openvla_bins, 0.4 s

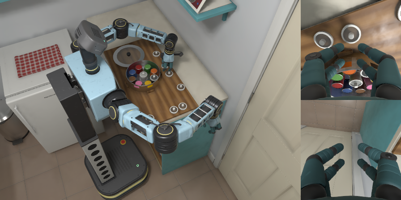R 310 138 1349, 13 53 84, -53 -68 51, 26, tips 19 -21 131, 19 21 131, -19 21 131, -19 -21 131. L 103 -213 1686, -8 59 80, 10 80 -59, 25, tips 19 21 131, 19 -21 131, -19 -21 131, -19 21 131. Base. Camera 1337, -4 -58 -81

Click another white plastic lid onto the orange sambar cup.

128 128 128 128 128 128 60 128 128 128 128 128 128 128 128 128 128 128 128 131 140 145 130 128 127 58 128 128 128 128 128 128 128 128 128 128 128 128 128 128 128
